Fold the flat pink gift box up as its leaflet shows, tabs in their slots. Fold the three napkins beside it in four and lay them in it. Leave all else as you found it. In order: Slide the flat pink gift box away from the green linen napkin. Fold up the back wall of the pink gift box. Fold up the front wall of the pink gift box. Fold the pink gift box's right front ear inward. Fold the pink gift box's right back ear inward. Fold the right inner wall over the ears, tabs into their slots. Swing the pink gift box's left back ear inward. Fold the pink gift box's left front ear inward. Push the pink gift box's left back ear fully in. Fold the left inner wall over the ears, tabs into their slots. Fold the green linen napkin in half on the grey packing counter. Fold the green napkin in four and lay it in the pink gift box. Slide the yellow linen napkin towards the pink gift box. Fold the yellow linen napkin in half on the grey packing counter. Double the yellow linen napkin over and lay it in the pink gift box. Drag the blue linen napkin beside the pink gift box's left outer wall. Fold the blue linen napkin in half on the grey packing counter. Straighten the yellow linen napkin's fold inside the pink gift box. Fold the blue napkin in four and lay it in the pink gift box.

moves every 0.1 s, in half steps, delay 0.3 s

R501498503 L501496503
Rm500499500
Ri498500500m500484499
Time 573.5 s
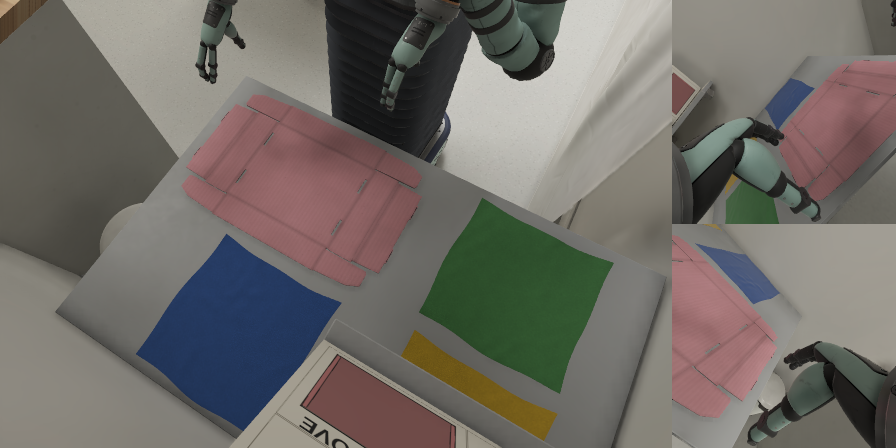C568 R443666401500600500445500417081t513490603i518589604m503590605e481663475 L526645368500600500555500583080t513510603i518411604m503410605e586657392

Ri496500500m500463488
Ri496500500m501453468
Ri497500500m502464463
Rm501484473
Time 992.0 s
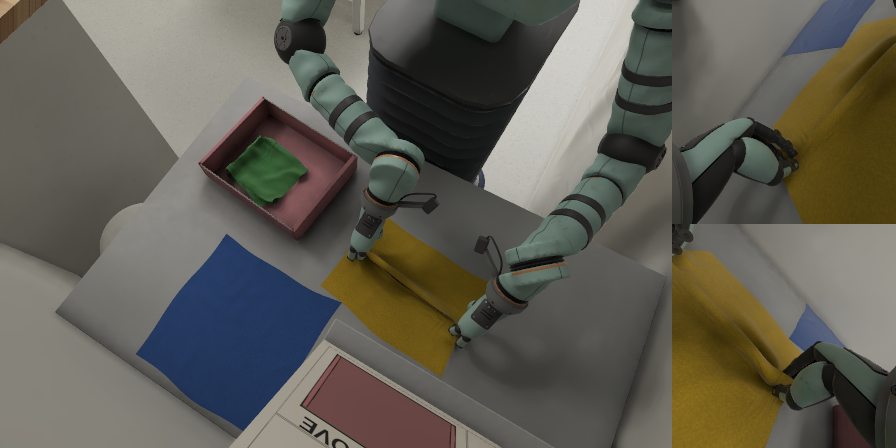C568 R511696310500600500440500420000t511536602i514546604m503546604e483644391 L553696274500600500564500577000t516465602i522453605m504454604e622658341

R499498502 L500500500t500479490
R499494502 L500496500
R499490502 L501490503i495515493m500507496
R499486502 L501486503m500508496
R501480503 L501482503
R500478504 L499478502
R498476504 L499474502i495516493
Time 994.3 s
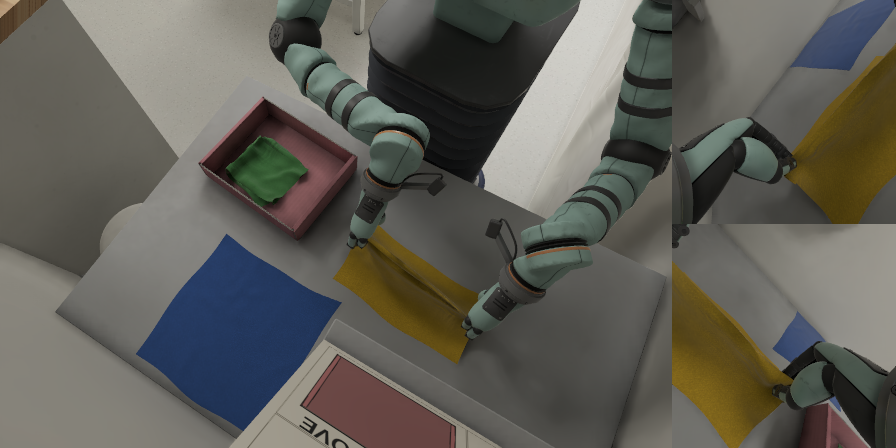C568 R511679312502600503441504420000t511536602i514546604m504546604e481643391 L554679276502600503564497577000t515462602i514451605m504457603e621657338

R499478511507498495500 L502474514507498495500
R498476513507498495500 L503476513507498495500
R500478513507496495500e491492496 L502476514507498495500
R500478513507496495500e486486493 L504474515507498495500
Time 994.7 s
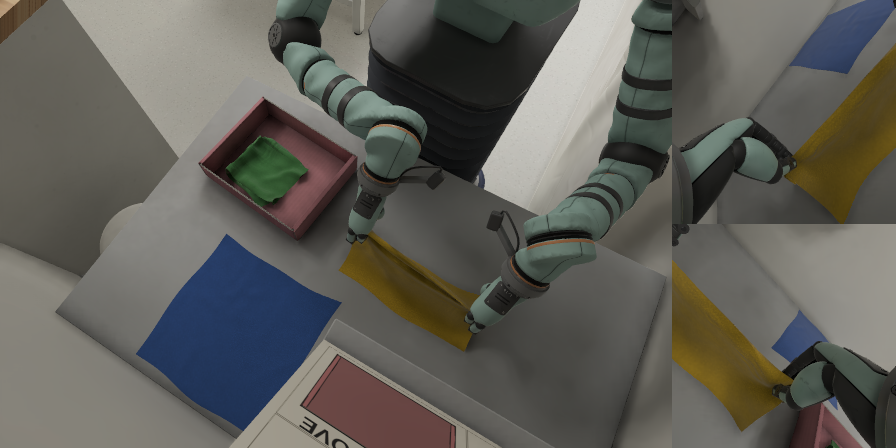C568 R511675313506599508442510419000t511536602i514546604m504546604e481643391 L554675278506600507562491578000t515462602i514451605m504457603e620656336

R499476515507498495500e486486493 L503476517507498495500
R501476516507498495500e487486494 L505476518505498494500
R504476520509496495500e481482493 L506474521505498494500
R505474522509496495500e476476490 L506472523507496495500
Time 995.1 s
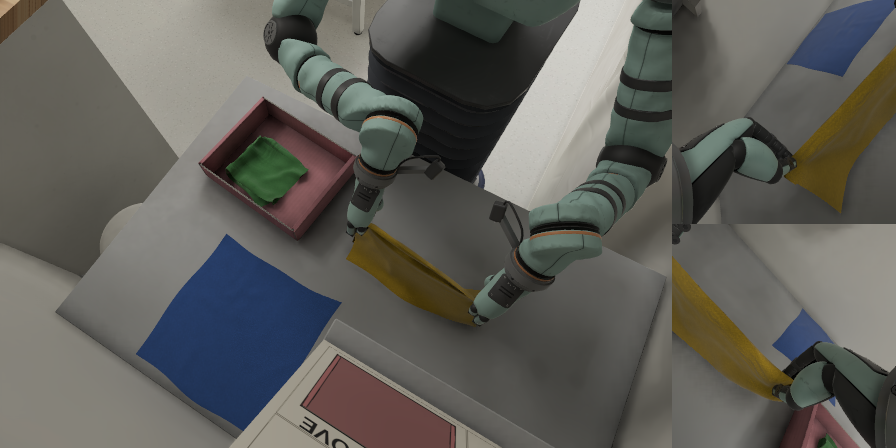C568 R511670316510599514445517418000t511536602i514546604m504546604e478640390 L555670281509599513560484578000t515462602i514451605m504457603e618655334

R506476525507498495500e473474491 L507474526507496495500
R505480527507498495500e472472493 L509474527507498495500
R506484528509496495500e481482497 L509476527507498495500
R509488527509496495500e491494500 L510480529507496495500e512488484
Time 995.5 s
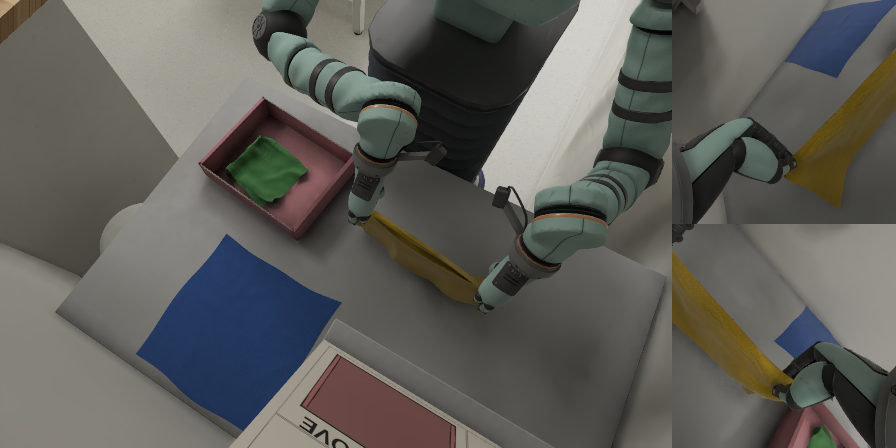C568 R512666321513597520447524418000t511536602i514546604m504546604e473636388 L557665286513598517558478579000t515462602i514451605m504457603e616655332

R510492529509498495500 L511486532507496495500e532478476
R511494532507498495500 L514490531507498495500e544470470
R513496533507498495500 L515494534509498495500e545466471
R514496531507498495500 L515496537509498495500e546464474
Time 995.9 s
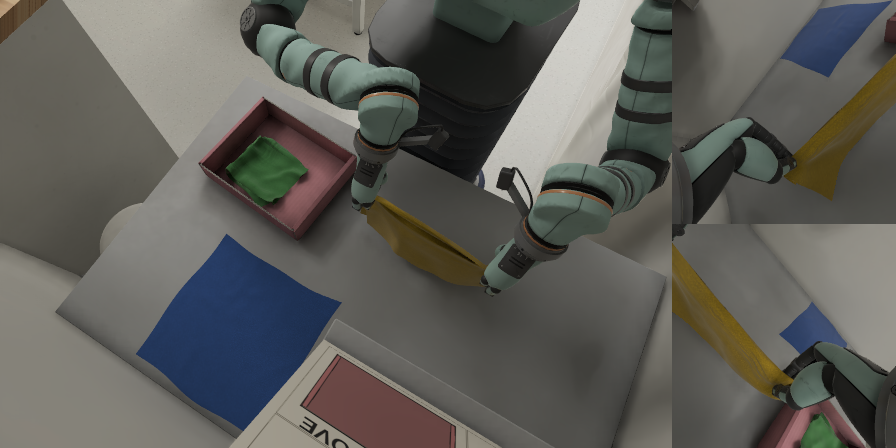C568 R514663327516595526450530419000t511536602i514546604m504546604e470634388 L559661292516596522555472579000t515462602i514451605m504457603e620652329

R515496532506500496500 L515496537509498495500e545464476
R515500532506500496500 L518498536509498495500
R518506531506498496500 L520500537507498495500
R518512531506500496500 L518502536506498496500
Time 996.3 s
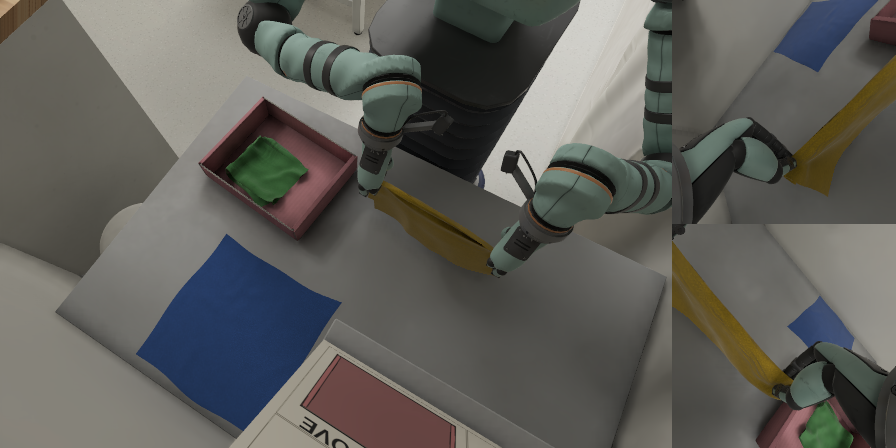C568 R517663333519593531452536420000t511536602i514546604m504546604e469634389 L563660300519594528553466578000t515462602i514451605m504457603e630645324

R514518525506500496500 L519512534508500497500
R510524516506500496500 L519520529506500496500
R505530509505500498500 L511528519506500496500e503520526
R500530504504500497500 L503532508506500496500e493528528
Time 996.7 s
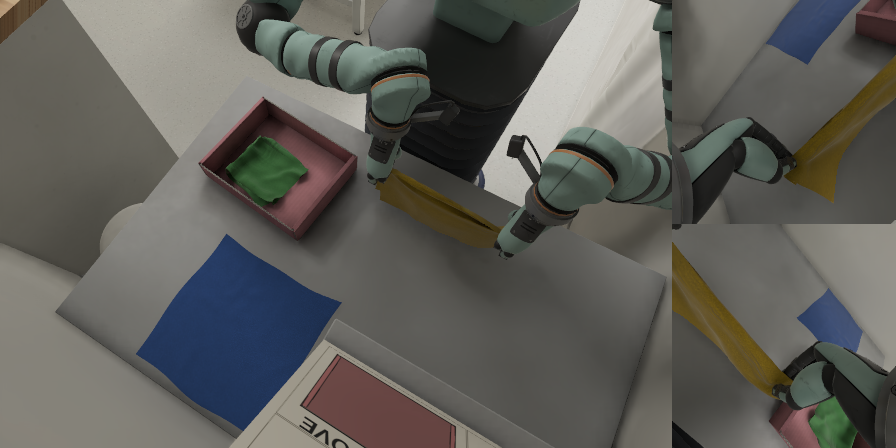C568 R521666339521591535454541421000t511536602i514546604m504545604e469635391 L567662307522592533551460577000t515461602i514451605m504457603e636642324

R498518504 L500520504
hold
R499496502 L501498503
hold
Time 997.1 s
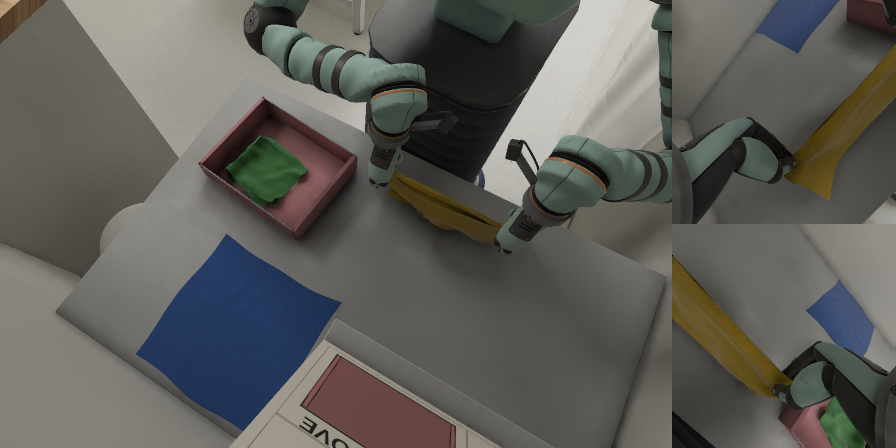C568 R522672340522590538454544423000t511536602i514546604m504545604e470639393 L569668309524590537550456575000t515461602i514451605m504457603e636646329

hold
hold
hold
hold
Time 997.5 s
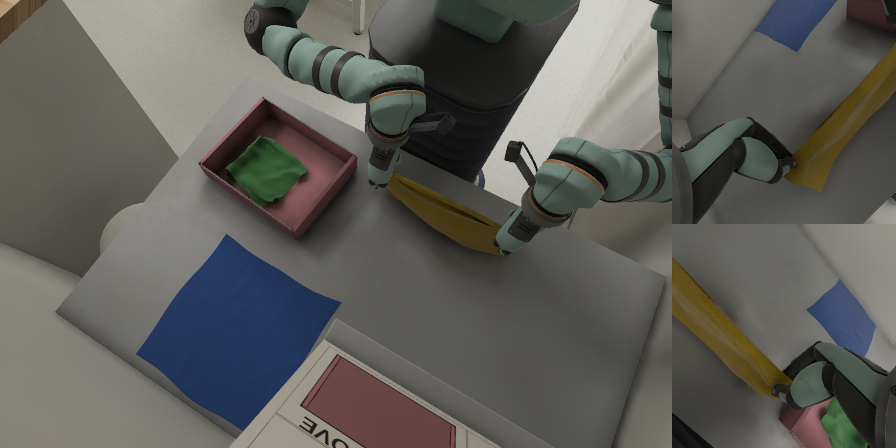C568 R522672340522590538454544423000t511536602i514546604m504545604e470639393 L569668309524590537550456575000t515461602i514451605m504457603e636646329

hold
R493502492 L495506496
R485508481e510508503 L490514488
R479508474 L482512478
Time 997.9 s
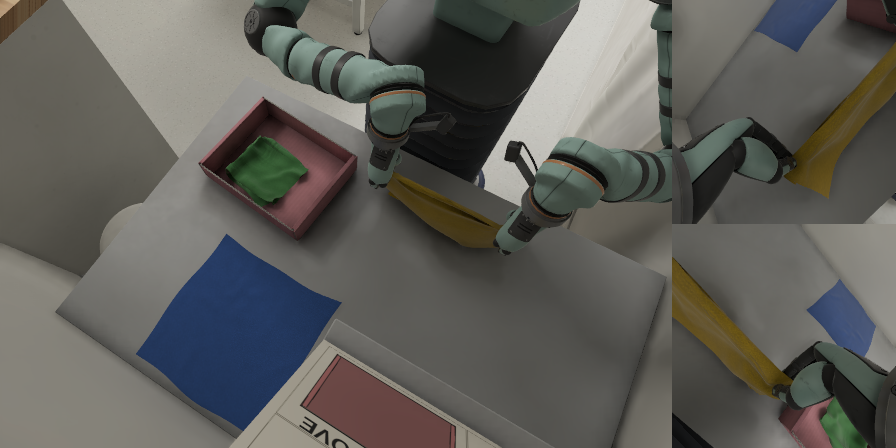C568 R522672340522590538455544423000t511536602i514546604m504545604e470639393 L569668309524590537550456575000t515461602i514451605m504457603e636646329

R478504472 L477506469
R478502472 L476502468
R480500472 L477500469e467504486
R480498472 L478498472e468506489
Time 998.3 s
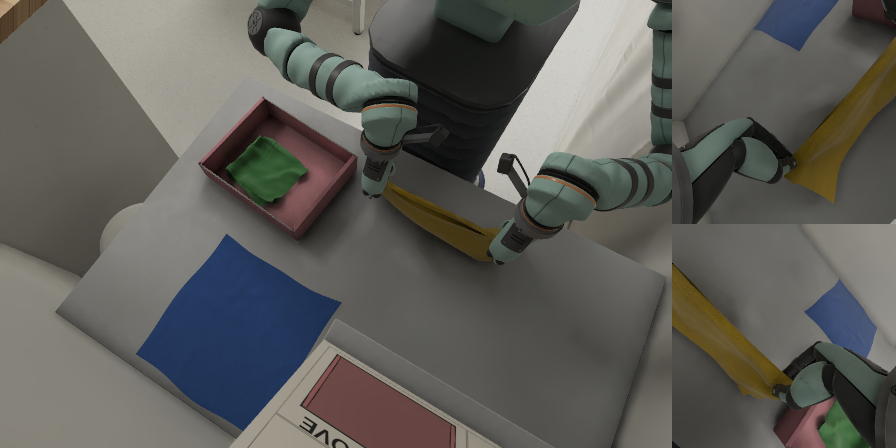C568 R518674334522590538455544423000t511536602i514546604m504545604e472639393 L565671304524590537550456575000t515461602i514451605m504457603e631648329

R481498475 L480500472e470502489
R483502476497500501500 L480504472e470502492
R483506476 L479506474e470504497
R482510478497500501500 L483512476497500501500
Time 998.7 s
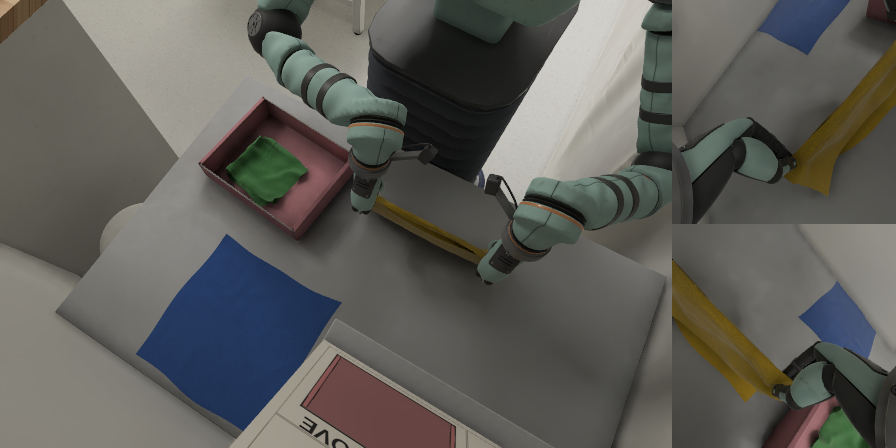C568 R513675328523590538455544423000t511536602i514546604m504545604e473638390 L561672297524590537550456575000t515461602i514451605m504457603e625649326

R484512479 L482516478
R486514480497500501500 L484516479497500501500
R485514481 L486516480
R486514484497502501500 L486518482497502501500
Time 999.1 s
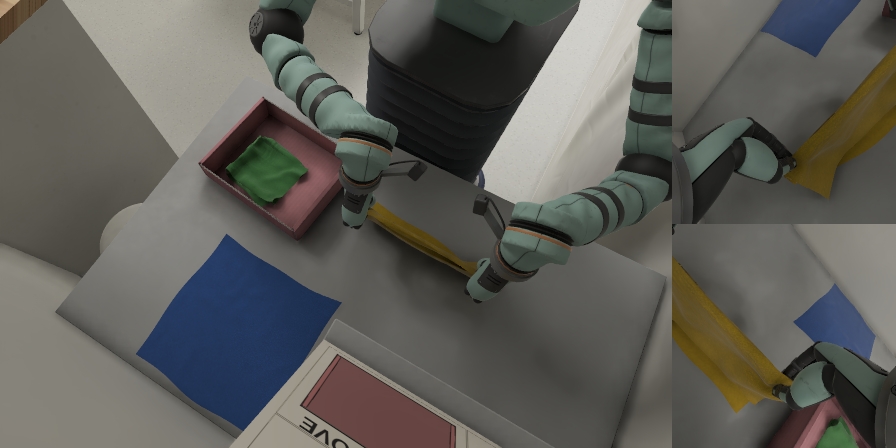C568 R510678322522590538454543422000t511536602i514546604m504545604e474637389 L556675291524590536550457575000t515461602i514451605m504457603e619649326

R487514485 L486518482496502503500
R489516486497502501500 L486518482
R489518486 L487518485497502501500
R488518488497502501500 L489518486
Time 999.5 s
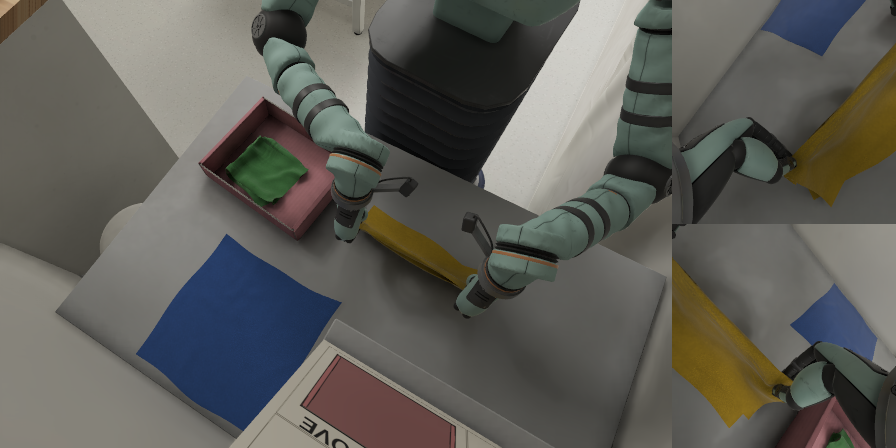C568 R507682317522591536454542422000t511536602i514546604m504545604e475636387 L553680286523591535551458575000t515461602i514451605m504457603e616650325

R490516488496502503500 L489518486497502501500
R492516489 L490518488496502503500
R491516491496502503500 L491518491
R491516491 L491518491495500502500
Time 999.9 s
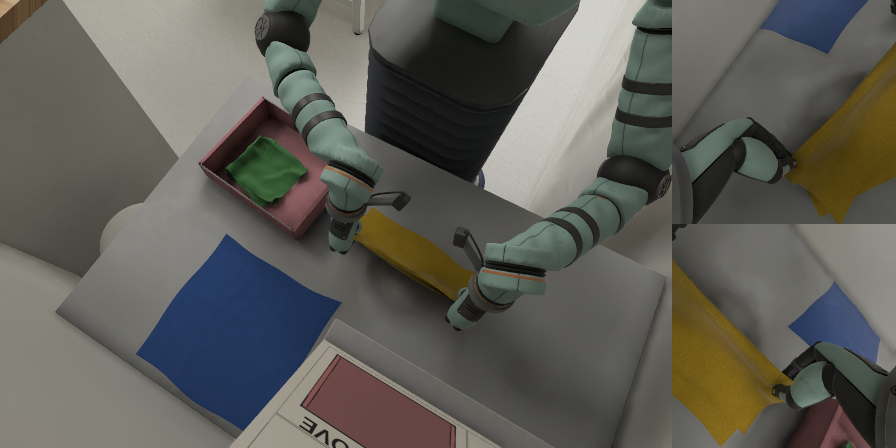C568 R504686314521591535452541422000t511536602i514546604m504545604e477636386 L550685282523591534552459575000t515461602i514451605m504457603e613650324

R493514492496502500500 L492516489495502502500
R493512492 L492514489
R491512491497500501500 L492512489
R492510489 L492512489
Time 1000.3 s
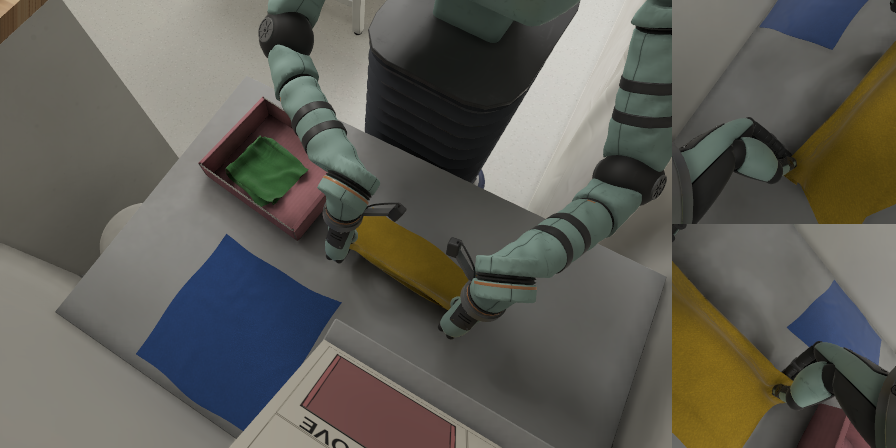C568 R503690311521592533451539422000t511536602i514546604m504545604e478636385 L548690279522592531554462575000t515461602i514451605m504457603e611650325

R491508491 L489510490
R491506491 L489508490
R493506492 L491506491
R495502496 L497502496
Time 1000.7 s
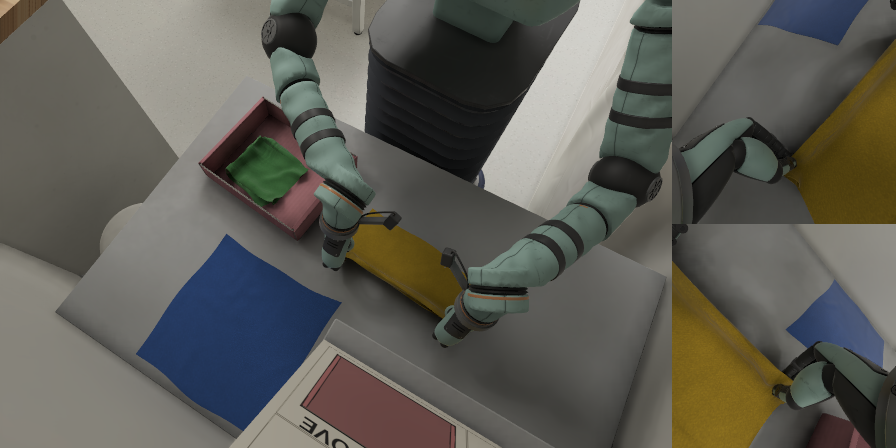C568 R501693308521593532451538422000t511536602i514546604m504545604e480635384 L546693276522592531554462575000t515461602i514451605m504457603e609649323

L500498500
hold
R500496504499502502500
hold
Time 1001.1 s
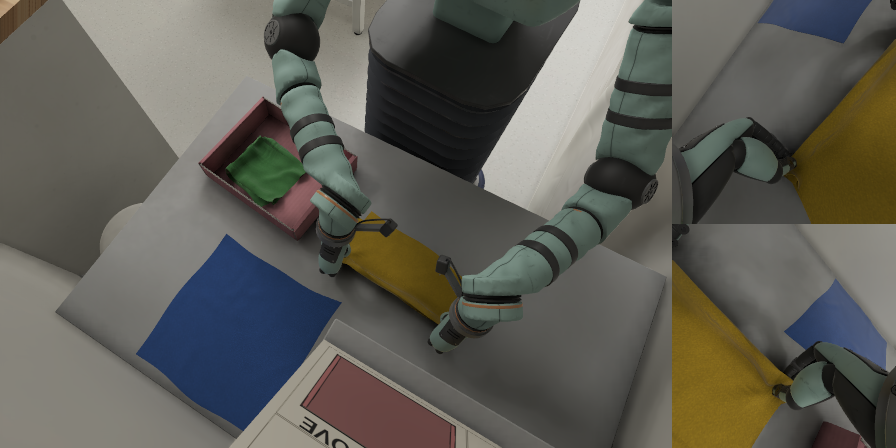C568 R500695307521593532451538422000t511536602i514546604m504545604e481634382 L545695274522593531554462575000t515461602i514451605m504457603e607649323

R498496504500500500500
hold
R499498502
hold
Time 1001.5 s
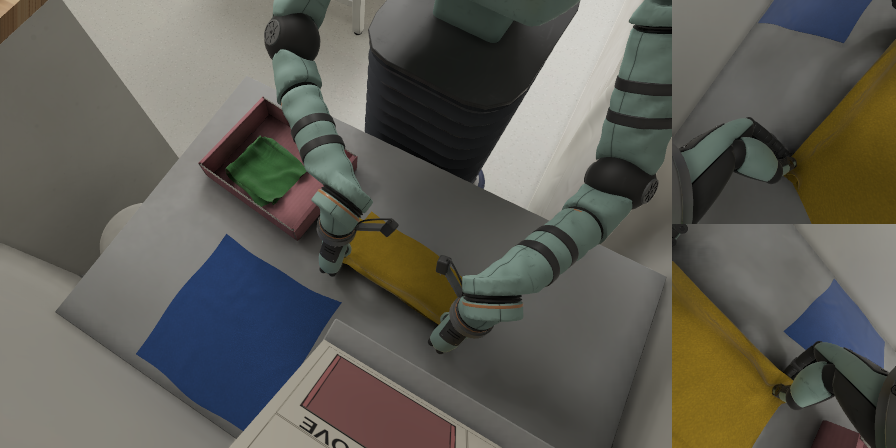C568 R500695307520593532450538422000t511536602i514546604m504545604e481634383 L545695274522593531554462575000t515461602i514451605m504457603e607649323

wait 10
Rt504516492i502488495m500497498 Lt501486493i503516493m500502499
Rt502501499i503500499m500506500 Lt499501499i503504498m500493501
Rt502485502i502513501m500515501 Lt498517502i502492499m500487501
Rt501480502i502517501m500515501 Lt497522503i502487500m500485502
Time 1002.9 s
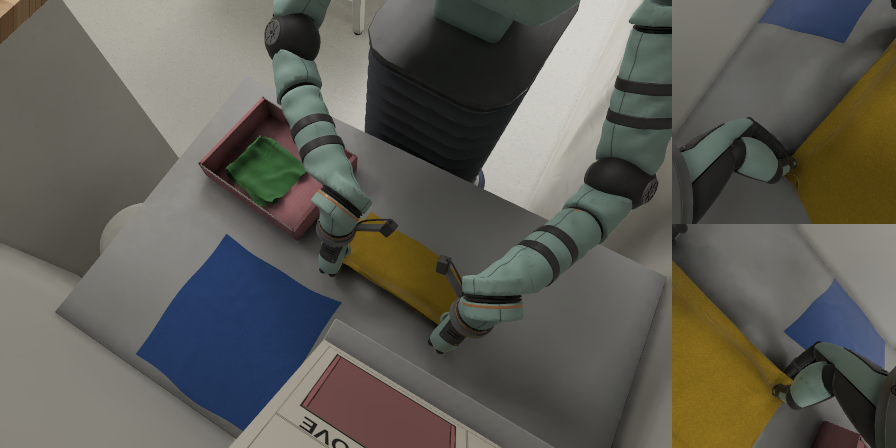C568 R500695307520593532450538422000t511536602i514545604m504545604e481634382 L545695274522593531554462575000t515461602i514451605m504457603e607649323

R501494503t500480502i501516501m500512501 Lt498521502i501485500m500486501
Rt500490501i501508501 Lt499511501i501492501
Ri500506500 Li501493501
Ri500504501 L499498502m500497501
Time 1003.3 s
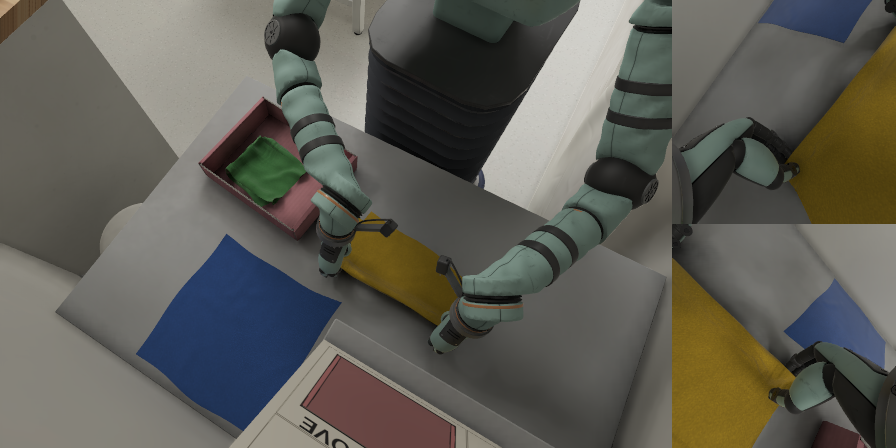C568 R500695307520593532450538422023t513522604i517557605m503559605e481634382 L545695274522593531554462575021t513477604i517444605m504443605e607649323

R499500502i500504501 Li500494501m500497501
Ri500504501 Li500494501
Ri500505501 Li500493501
R499498502 L499498502
L499498502500500500500
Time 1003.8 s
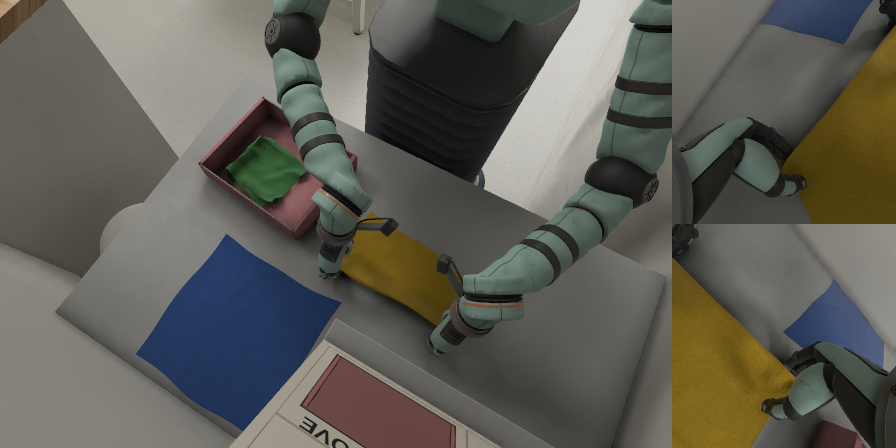C568 R500694307520593531450537422034t513516605i518561605m503563605e481634382 L545694274522593531554462575034t513484605i518439605m504437605e607649322

R499498502i501505500 L499498502
R499496502i501505500 L499496502i500494500
R499494502 L499494502m500501500
R497492501 L497492501
R497490501 L497490501
R499486502i499498500 L497486501i500502500
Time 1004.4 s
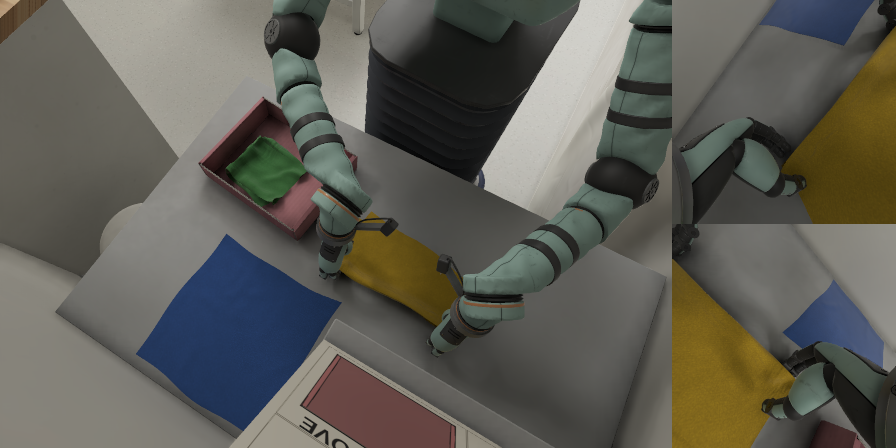C568 R500694306520593532450538422036t513516605i518565605m503563605e481634382 L545694274522593531554462575036t513485605i518435605m504436606e607649322

R499482502i499497500 L498482499i500504500
R500478500497496501500i499497500 L500476500496502503500i500505500
R499474502494492504500i500498500 L501468503492504507500i500503500
R500474504491490505500 L500472504490508506500
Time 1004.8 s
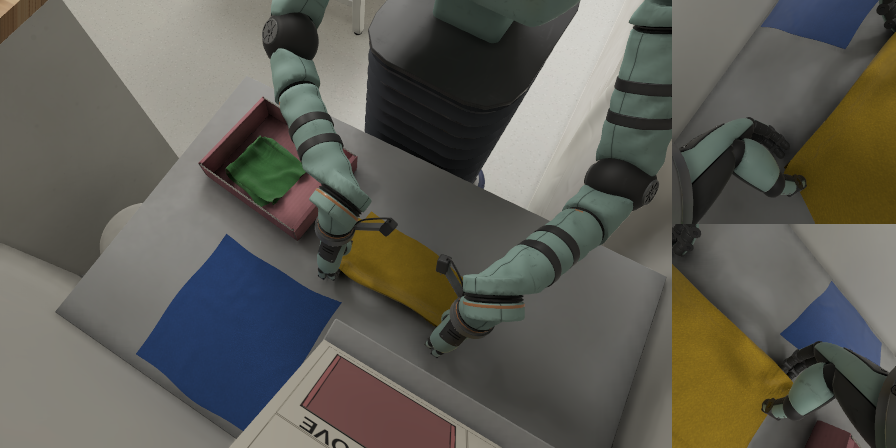C568 R499691306520593532450538422035t513516605i518565605m503563605e480633382 L545691274522593531554462575036t513485605i518434605m504437606e607648322

R502480505491488505500 L500480504493514505500
R503486504492484503500 L501488507496518505500
R502490501493482501500 L502492510497520505500
R502492501496480500500 L500492513497524505500
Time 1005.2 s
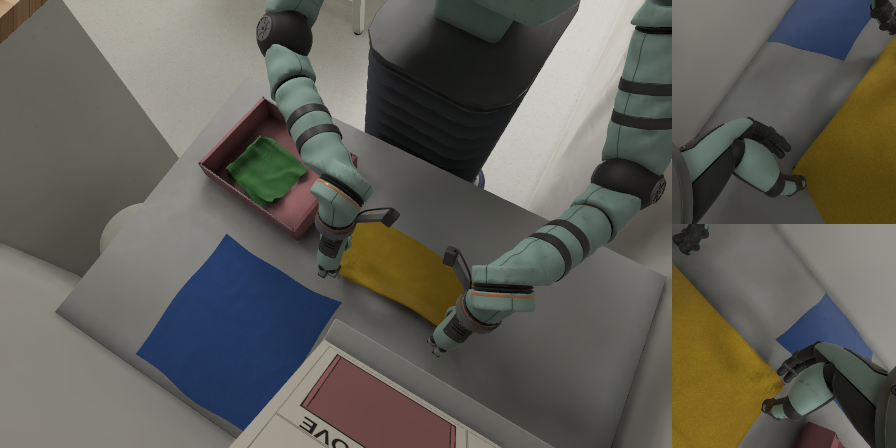C568 R499687306515595528455531416034t513516605i518563605m503563605e477634384 L545686274519595524561469573035t513484605i518437605m504437606e610648322

R506492501496478500500 L501492516497524505500
R509492500493476501500 L503492521497526505500
R510492498493476501500 L503492526497526505500
R512492499493474501500 L502492528497528505500
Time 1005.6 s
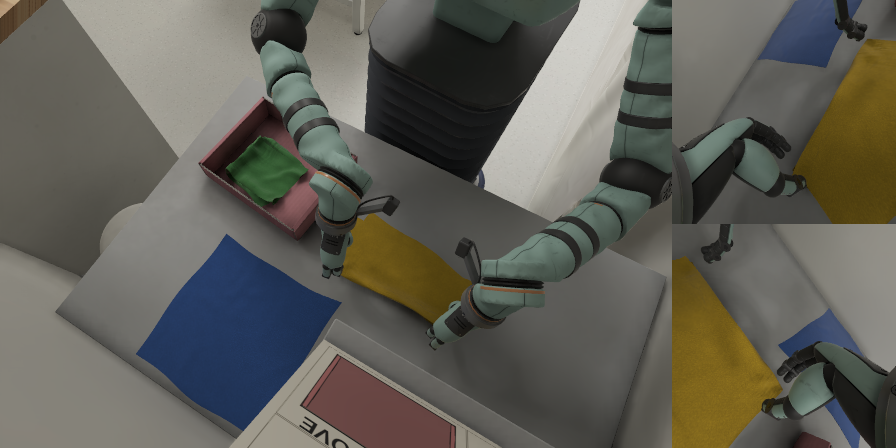C568 R500686306510596526469527409034t513516605i518563605m503563605e475634385 L545685276519596518574474562035t513484605i518437605m504437606e614648323

R514492498493474501500 L501494530497530505500
R515494496493474501500 L502494532496530507500
R516494495493472501500 L501496534496530507500e515508514
R518494495494472499500 L501496534496530505500e512508512
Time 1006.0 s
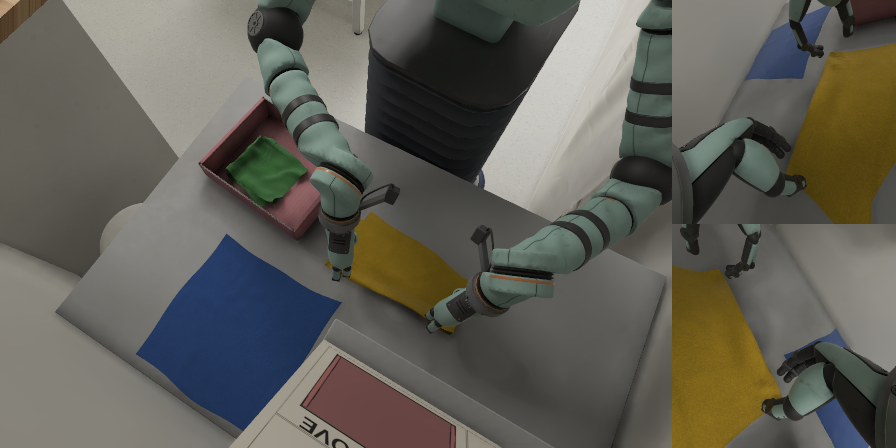C568 R502685304504598522487522403034t513516605i518563605m503563605e474634386 L545684281518598512586478545035t513484605i518437605m504437606e619648324

R518496495494472499500 L499496533497530505500
R518496495493472501500 L498496530497532505500
R516496495491470500500 L497498530499532506500
R517498493492470498500 L497498530501532507500
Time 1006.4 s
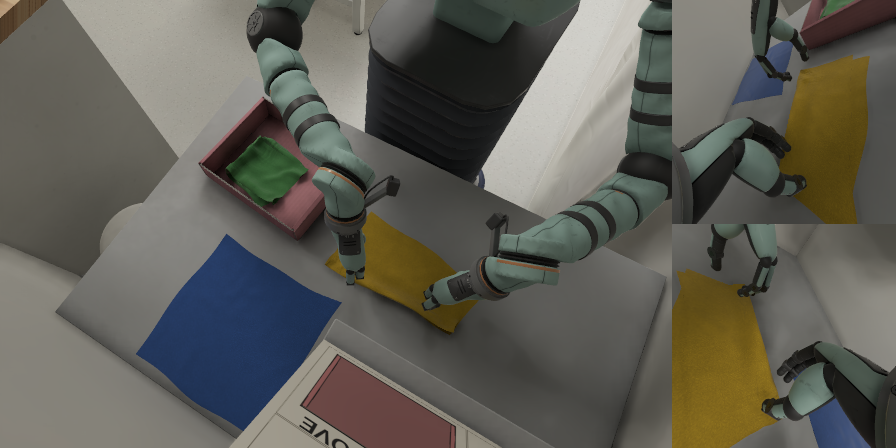C568 R506684303500598517508517402034t513516605i518563605m503563605e474633385 L546684288515599505596484525035t513484605i518437605m504437606e623650327

R517498493493472496500 L495498529501532507500
R519498494493474496500 L494498530501530507500
R518498491495474497500 L494498530501530507500
R518500491495474497500 L493500528502528505500
